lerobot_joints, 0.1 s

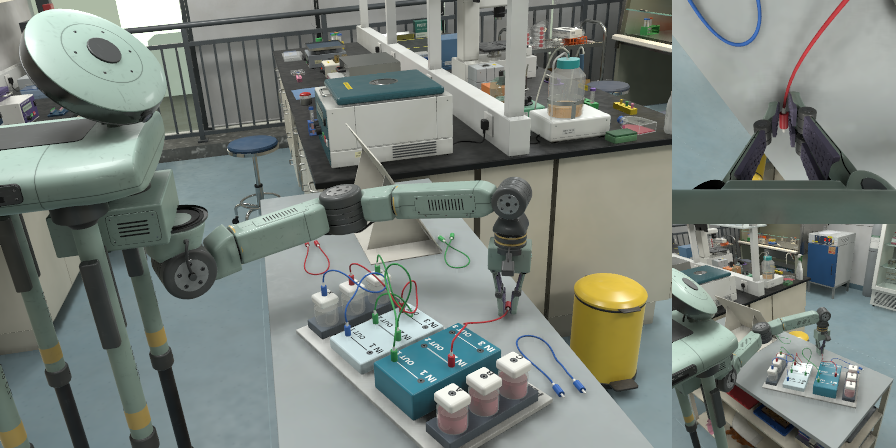R joints -21 95 84 55 89 98 81, 886 -74 26, 0 0 -100, -90 43 0, 11. Torso joints 618. Base. Camera 427 -1152 750, 9 91 -41, 99 -14 -8
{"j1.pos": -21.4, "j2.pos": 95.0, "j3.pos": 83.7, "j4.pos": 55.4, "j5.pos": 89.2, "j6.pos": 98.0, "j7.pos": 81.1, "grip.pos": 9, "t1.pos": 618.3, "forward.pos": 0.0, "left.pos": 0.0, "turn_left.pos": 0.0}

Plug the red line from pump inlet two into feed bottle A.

{"j1.pos": -21.9, "j2.pos": 97.7, "j3.pos": 82.1, "j4.pos": 55.6, "j5.pos": 88.0, "j6.pos": 99.1, "j7.pos": 78.2, "grip.pos": 7, "t1.pos": 618.4, "forward.pos": -0.2, "left.pos": 0.0, "turn_left.pos": 0.0}
